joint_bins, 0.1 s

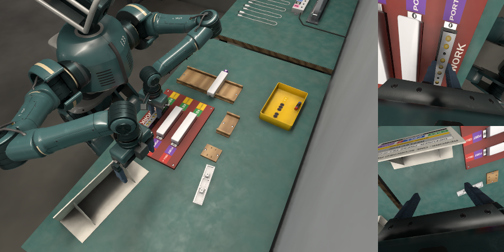R joints 116 51 -96 94 -72 104 -136, 460 -269 994, 0 0 -100, 0 100 0, 110. L joints 104 17 -106 129 -87 72 24, 268 24 802, -1 0 -100, -100 -8 1, 24. Torso joints 259. Base. Camera 810 -506 1682, -35 50 -79, 83 56 -1

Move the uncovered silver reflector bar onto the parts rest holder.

128 128 128 128 128 128 128 255 128 128 129 128 129 128 128 42 128 128 128 128
